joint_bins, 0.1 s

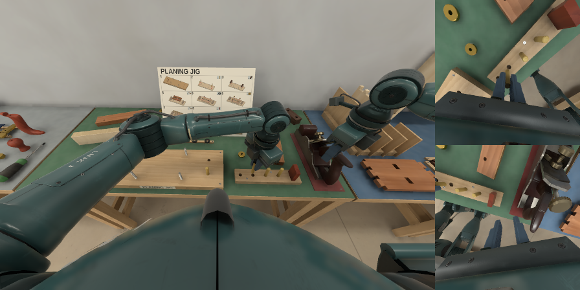R joints 99 78 -97 120 92 -89 13, 372 -340 165, 1 1 -100, 48 -88 -1, 25. L joints 73 -9 -84 78 71 -95 23, 388 -133 86, 2 0 -100, -88 -47 -2, 11. Torso joints 437. Base. Head 0 49. Camera 107 0 512, 66 0 -75, 0 -100 0

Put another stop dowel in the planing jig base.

125 116 125 131 125 134 142 59 130 141 132 144 131 123 130 1 128 128 128 128 128 128
